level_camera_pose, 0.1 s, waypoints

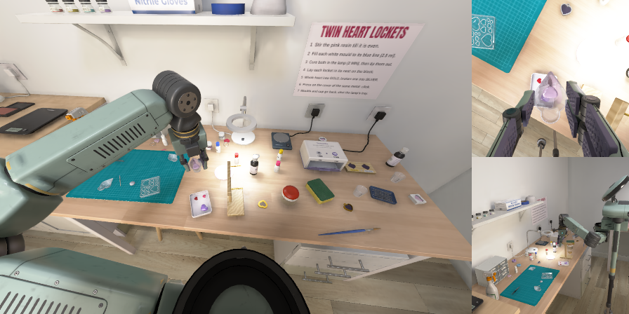R -131 373 342, -7 99 16, 91 -1 42, 41. Base. Head 4 45. Camera 574, 0 71 71, 100 0 0
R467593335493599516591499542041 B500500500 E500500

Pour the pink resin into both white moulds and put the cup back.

R441596344493598516591500542039 E496499
